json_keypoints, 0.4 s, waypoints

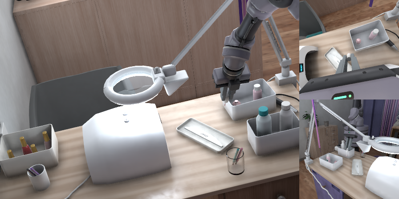R 259 -521 909, 7 -41 -91, -100 -1 -7, 15. Camera 591 829 1906, -4 -82 -57, -97 17 -16
{"arm": {"points": [251.1, -472.3, 1018.3, 276.9, -521.2, 910.3, 241.9, -521.5, 907.8]}}

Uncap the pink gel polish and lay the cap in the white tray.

{"arm": {"points": [297.7, -423.5, 966.0, 316.4, -481.1, 861.9, 296.3, -483.9, 861.8]}}
